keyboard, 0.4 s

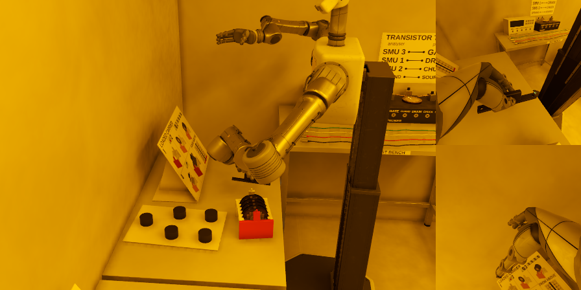R 51 440 1979, -55 8 -83, -84 -4 55, 104, tips 9 -10 133, 25 112 135, 7 113 135, -11 113 131. L 127 897 1540, 51 86 -8, -14 -1 -99, 7, tips 17 -39 134, 26 -63 135, 7 -62 136, -11 -45 61. Base. Camera 1859, 0 44 90, 100 1 0

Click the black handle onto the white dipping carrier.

L> d17 r22 s12 k3 e17 j1 x7
